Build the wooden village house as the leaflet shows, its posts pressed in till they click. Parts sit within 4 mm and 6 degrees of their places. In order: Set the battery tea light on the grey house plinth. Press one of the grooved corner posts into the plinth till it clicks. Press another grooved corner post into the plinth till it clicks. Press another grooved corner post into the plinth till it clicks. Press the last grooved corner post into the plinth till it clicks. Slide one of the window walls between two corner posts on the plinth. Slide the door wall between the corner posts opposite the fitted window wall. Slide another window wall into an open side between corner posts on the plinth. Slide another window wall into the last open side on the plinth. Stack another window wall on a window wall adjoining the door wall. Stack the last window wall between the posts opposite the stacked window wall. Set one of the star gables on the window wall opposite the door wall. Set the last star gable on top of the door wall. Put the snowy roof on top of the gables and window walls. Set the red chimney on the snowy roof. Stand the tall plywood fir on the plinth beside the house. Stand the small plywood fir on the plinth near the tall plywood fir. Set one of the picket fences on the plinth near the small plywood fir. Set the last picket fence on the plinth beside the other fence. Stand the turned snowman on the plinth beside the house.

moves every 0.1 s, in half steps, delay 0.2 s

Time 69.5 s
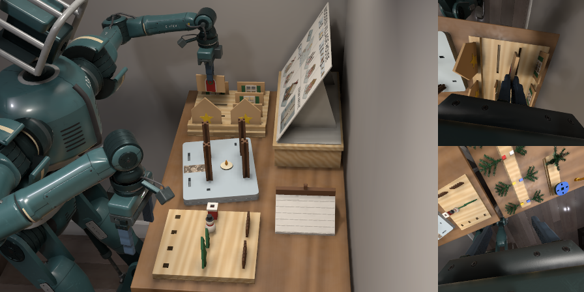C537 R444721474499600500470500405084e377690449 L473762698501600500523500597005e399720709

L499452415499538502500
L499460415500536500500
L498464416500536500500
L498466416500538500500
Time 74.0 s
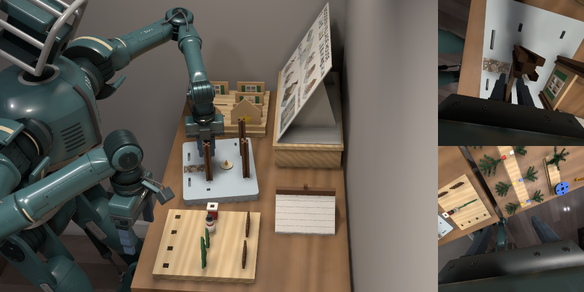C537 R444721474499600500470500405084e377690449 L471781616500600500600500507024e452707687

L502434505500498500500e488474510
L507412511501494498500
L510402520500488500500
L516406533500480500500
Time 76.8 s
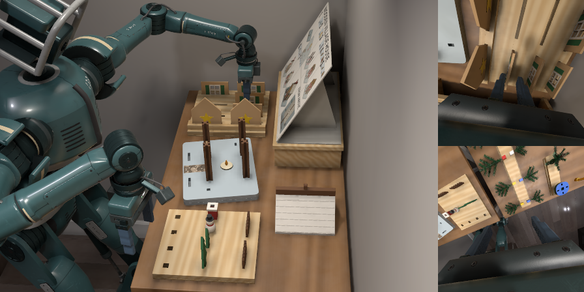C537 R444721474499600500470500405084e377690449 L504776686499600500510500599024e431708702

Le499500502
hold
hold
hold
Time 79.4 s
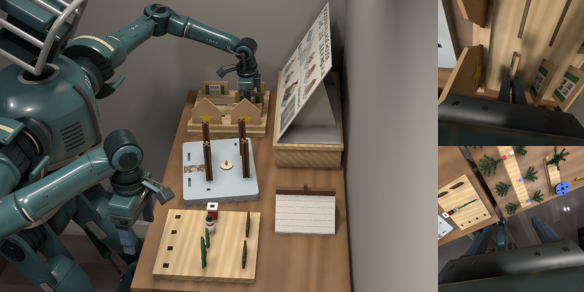C537 R444721474499600500470500405084e377690449 L504785685500600500510500599006e433709701

L500486500
L500460500
L499430497
L498410493
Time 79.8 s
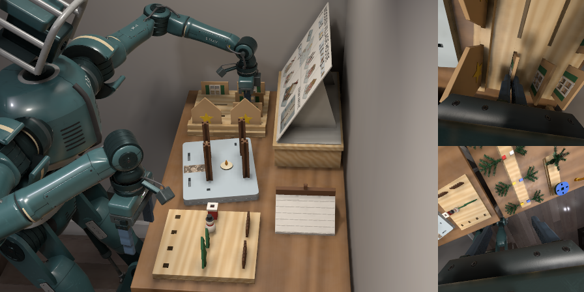C537 R444721474499600500470500405084e377690449 L504784685500600500510500599005e433709701

L498402482500498500500
L494400470
L491406459500498500500
L488416445500496500500
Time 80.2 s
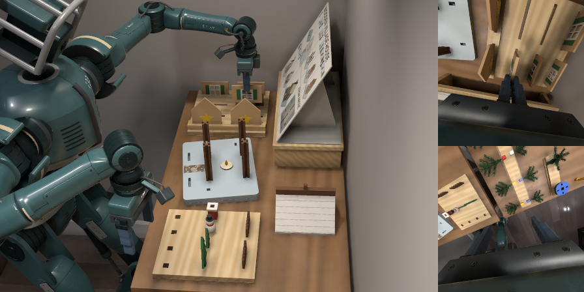C537 R444721474499600500470500405084e377690449 L503763682500600499510501600005e430707702

L487426429500496500500
L484436420500494500500
L483450411500494500500
L481462406499494502500e533476478
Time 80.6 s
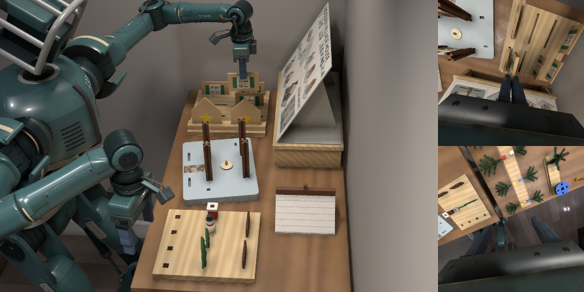C537 R444721474499600500470500405084e377690449 L500746669501600500507500600005e432705701

L480472403499494502500
L478478401500494500500
L478486401500494500500
L479490399498494499500
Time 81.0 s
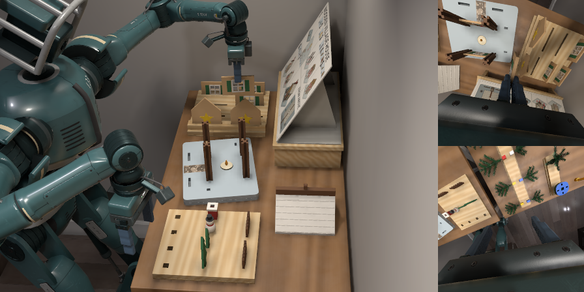C537 R444721474499600500470500405084e377689449 L496738649500600500502500600005e439701697

L480494401498494499500
L481498406499494502500
L481504406499494502500e545480450
L482510408498494499500e542482449
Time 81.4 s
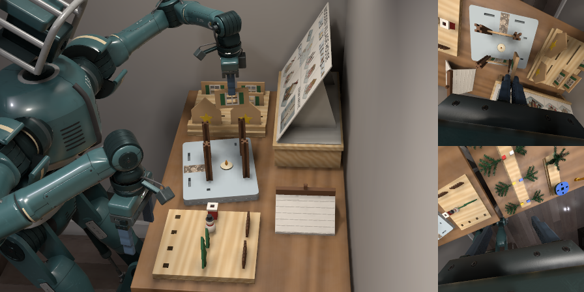C537 R444721474499600500470500405084e377689449 L491736627500600500498500600005e448697690

L482518419e536488453
L485532431500496500500
L490538452
L495540473
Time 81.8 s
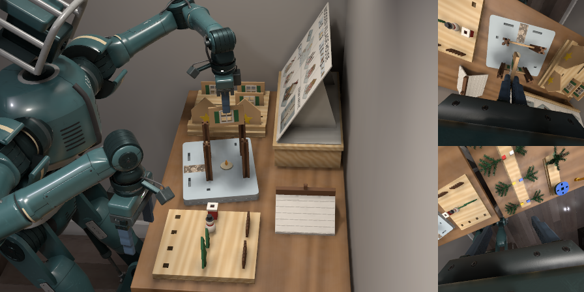C537 R444721474499600500470500405084e377690449 L487739609500600500494500600005e457694679

L499528491
L500512500
hold
hold
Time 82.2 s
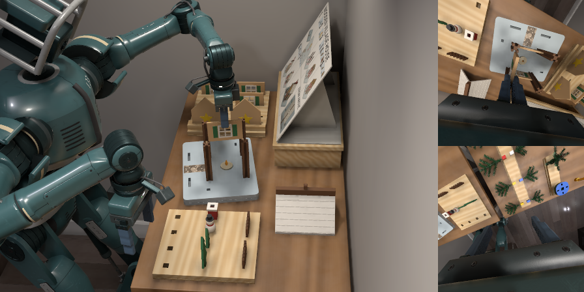C537 R444721474499600500470500405084e377689449 L486746604500600500493500600005e461695674

L500500500
L500504500497500501500
L500512500
L500524500
L498536499
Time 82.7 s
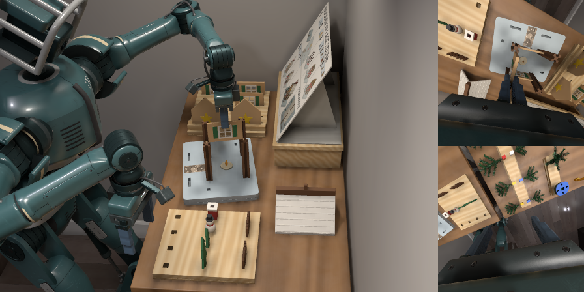C537 R444721474499600500470500405084e377689449 L486746604500600499493501600005e461696675

L498550499
L500566500
L500572500
L498574499
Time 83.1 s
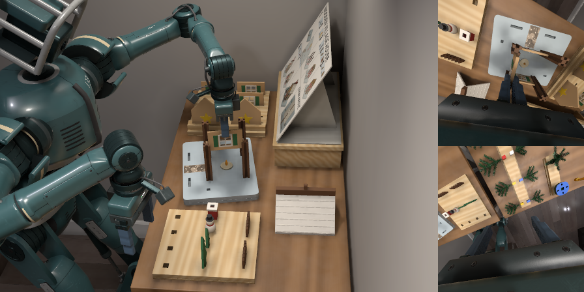C537 R444721474499600500470500405084e377689449 L486755603500600499493501600005e461699675

L498574499e504522495
L498572499e506520496
L498560499
L498548499
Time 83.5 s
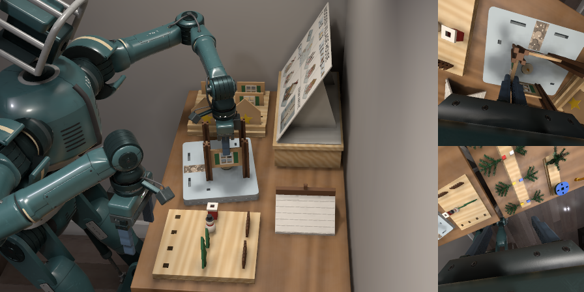C537 R444721474499600500470500405084e377690449 L486772603500600499493501600005e462705674

L498534499
L498514499499500502500
hold
hold
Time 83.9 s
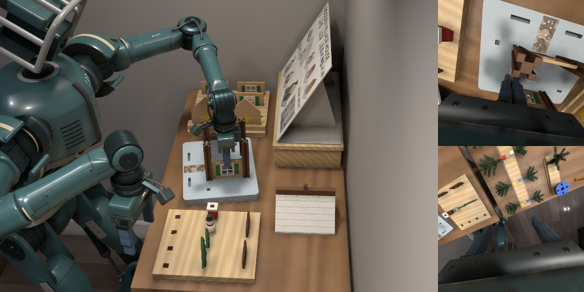C537 R444721474499600500470500405084e377689449 L486781603500600499493501600005e463708673

hold
L498500499500500500519
hold
hold
hold
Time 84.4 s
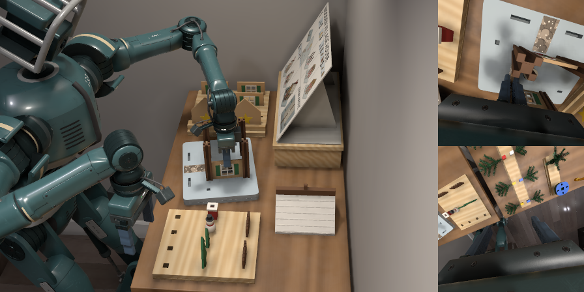C537 R444721474499600500470500405084e377689449 L486781603500600499493501600005e462709673

hold
hold
L502486501
L501460503
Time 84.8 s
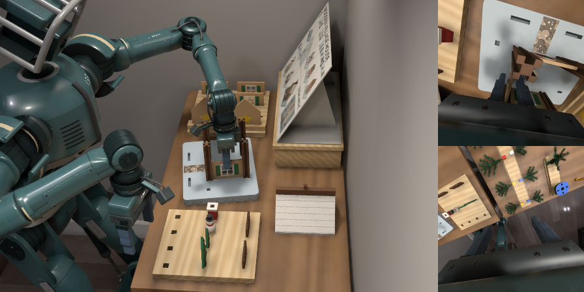C537 R444721474499600500470500405084e377689449 L486781603499600499493501600024e462709673

L502436511
L507418528
L510418548500502500500
L514428569500504500500
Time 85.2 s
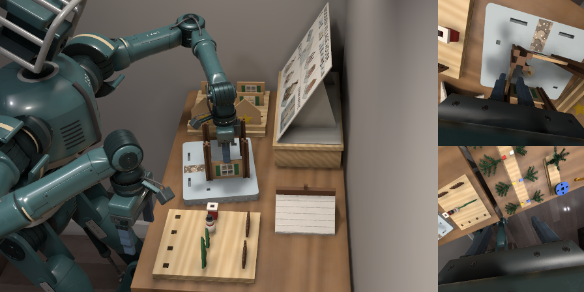C537 R444721474499600500470500405084e377689449 L486773604499600499493501600024e461706675

L515446582500504500500
L518462592502504501500
L520474599502506501500
L520484599500506500500
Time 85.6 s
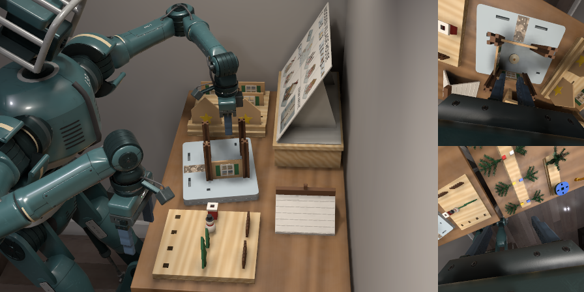C537 R444721474499600500470500405084e377689449 L489758618500600498495502600024e453702685

L519492600500504500500
L519500600502504501500
L519504600502506501500
L520506603
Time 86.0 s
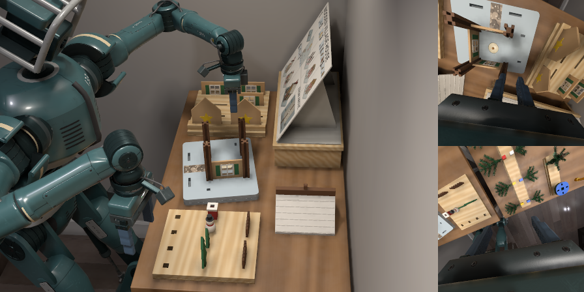C537 R444721474499600500470500405084e377689449 L493753639500600498499502600024e442703695

L519510600501504498500
L520512599501506498500
L519514596502506501500
L519518596502504501500
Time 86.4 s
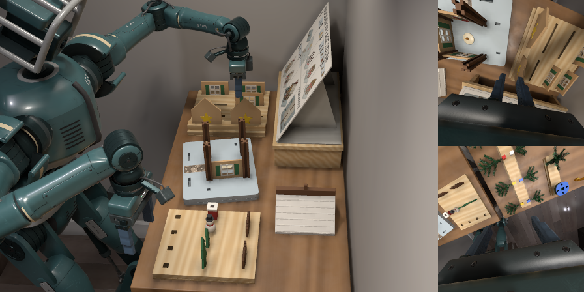C537 R444721474499600500470500405084e376689449 L497755661500600499502501600024e433705701

L519524594501504498500
L517528589501504498500
L516536585500506500500
L516544580
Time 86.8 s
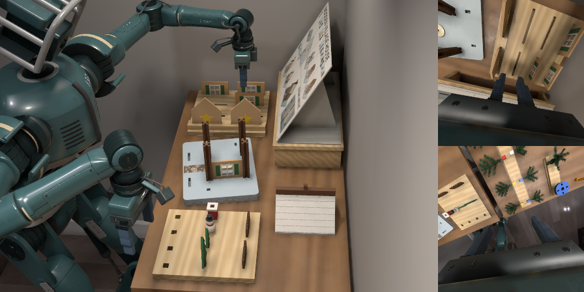C537 R444721474499600500470500405084e377689449 L502759682500600499506501600024e429706703

L512554566502504501500
L508562548
L505560527501502498500
L502548513
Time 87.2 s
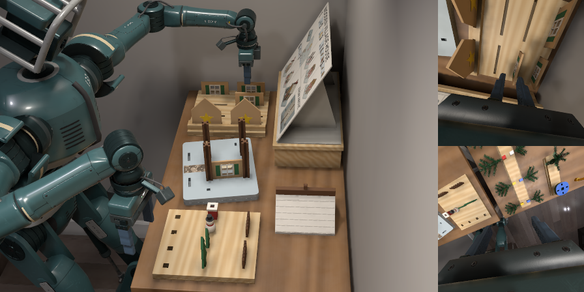C537 R444721474499600500470500405084e377689449 L505768699499600499509501600024e430707703

L501530503
L501512498
hold
hold
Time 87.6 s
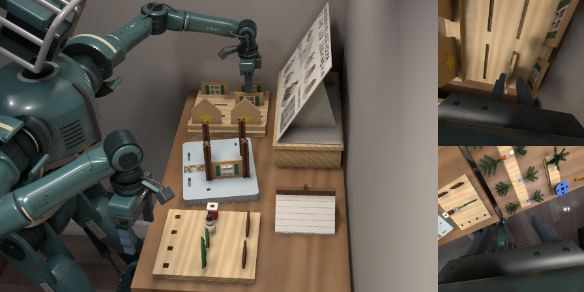C537 R444721474499600500470500405084e377689449 L505779703500600499510501599024e431708702

L500516500
L501530498
L501532498
L500524500
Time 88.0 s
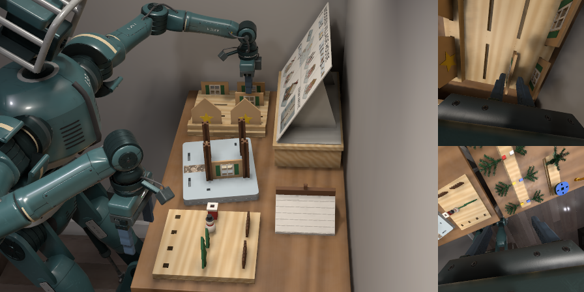C537 R444721474499600500470500405084e377689449 L505780703500600499510501599024e432709702

L500514500
L500504500
hold
hold
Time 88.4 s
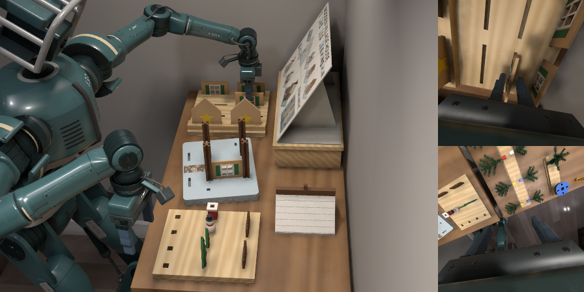C537 R444721474499600500470500405084e377689449 L505785702500600499510501599024e433710701

L500500500500500500476
hold
hold
hold
hold
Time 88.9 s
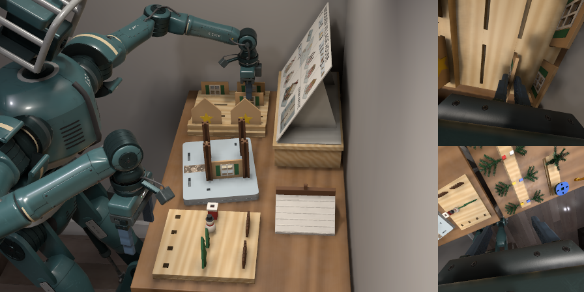C537 R444721474499600500470500405084e377689449 L506786702500600499510501599010e433710701

hold
L501484498
L501456498
L499428496
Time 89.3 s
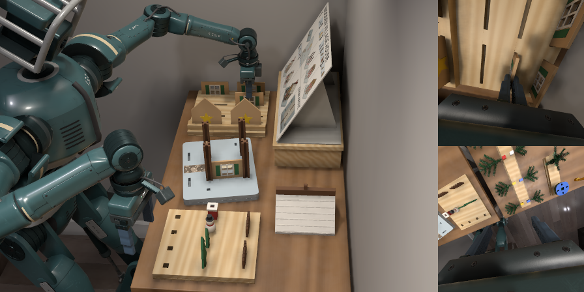C537 R444721474499600500470500405084e377689449 L505785702500600499510501599005e433710701

L497408486500498500500
L492400469
L485404452500496500500
L481416436501494503500
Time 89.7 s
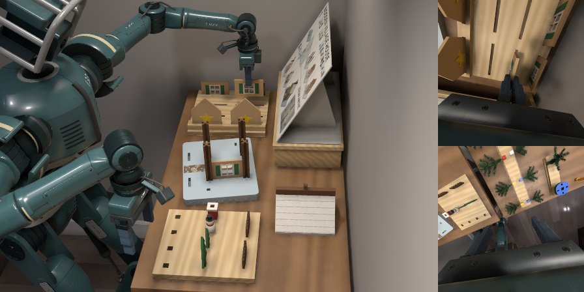C537 R444721474499600500470500405084e377689449 L505769700501600499510501600005e430708703

L477430422499494502500
L475446410500494500500
L471458403500494500500
L470468400499494502500
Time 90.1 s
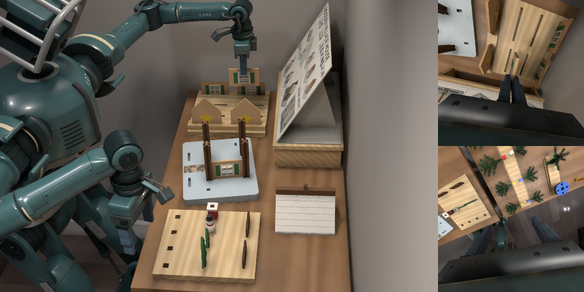C537 R444721474499600500470500405084e377689449 L500752685500600499506501600005e427706704

L471474398497494501500
L471480398497492501500
L470484400499492502500
Re500500500 L471488403499494502500e535488481
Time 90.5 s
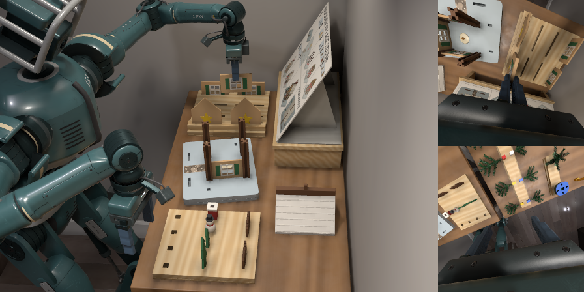C537 R444721474499600500470500405084e377689449 L495745667500600500502500600005e430705703

L474492408500494500500
L475496415498494499500
L475504417497494501500
L481512434
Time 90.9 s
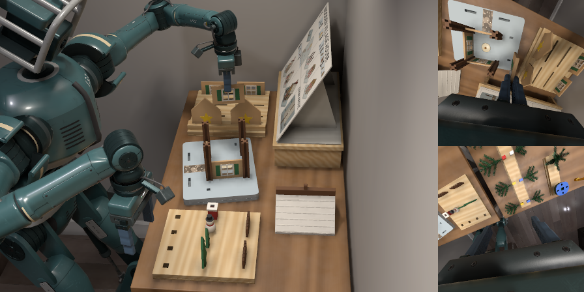C537 R444721474499600500470500405084e377689449 L489742646500600500497500600005e437703699

L487522459500498500500
L494520481500498500500
L498510493
hold
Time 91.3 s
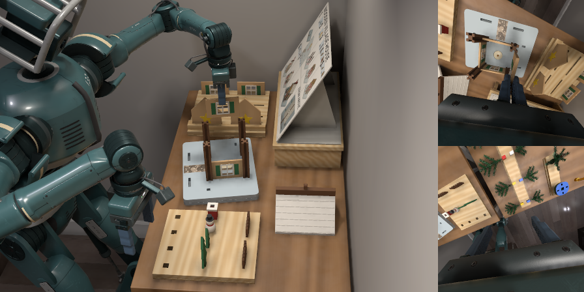C537 R444721474499600500470500405084e377689449 L484746631500600500493500600005e443703694

hold
L501508503
L501518503
L502528501
L500538500498500499500
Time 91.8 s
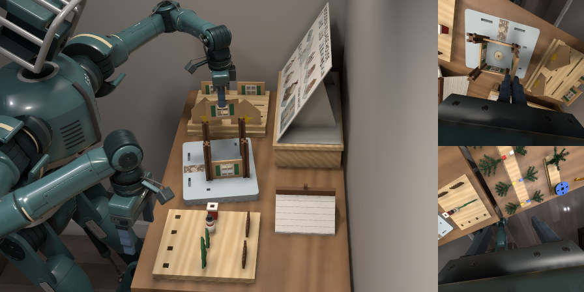C537 R444721474499600500470500405084e377689449 L484747631499600500493500600005e444703694

L500556500
L498568499
L498574499
L498576499
